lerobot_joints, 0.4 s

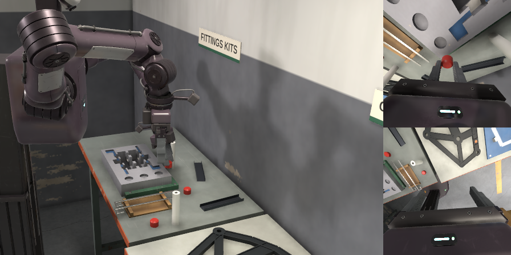R joints -13 130 33 131 -72 38 153, 360 -259 1158, 0 0 -100, 0 -100 0, 110. L joints 97 56 -123 122 -51 -19 121, 417 186 904, 23 -13 -96, 48 88 0, 29. Torso joints 790. Base. Camera 306 -1290 1630, 12 92 -37, 99 -12 3
{"right_j1.pos": -12.7, "right_j2.pos": 129.7, "right_j3.pos": 33.0, "right_j4.pos": 130.7, "right_j5.pos": -72.4, "right_j6.pos": 38.2, "right_j7.pos": 153.1, "right_grip.pos": 100, "left_j1.pos": 97.0, "left_j2.pos": 55.9, "left_j3.pos": -122.8, "left_j4.pos": 122.0, "left_j5.pos": -51.1, "left_j6.pos": -18.9, "left_j7.pos": 120.7, "left_grip.pos": 26, "t1.pos": 789.9, "forward.pos": 0.0, "left.pos": 0.0, "turn_left.pos": 0.0}

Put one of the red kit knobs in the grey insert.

{"right_j1.pos": -12.8, "right_j2.pos": 129.9, "right_j3.pos": 33.1, "right_j4.pos": 130.5, "right_j5.pos": -72.4, "right_j6.pos": 38.3, "right_j7.pos": 153.0, "right_grip.pos": 100, "left_j1.pos": 94.9, "left_j2.pos": 57.7, "left_j3.pos": -125.1, "left_j4.pos": 127.1, "left_j5.pos": -49.4, "left_j6.pos": -24.4, "left_j7.pos": 121.5, "left_grip.pos": 18, "t1.pos": 789.2, "forward.pos": -0.1, "left.pos": 0.0, "turn_left.pos": 0.0}
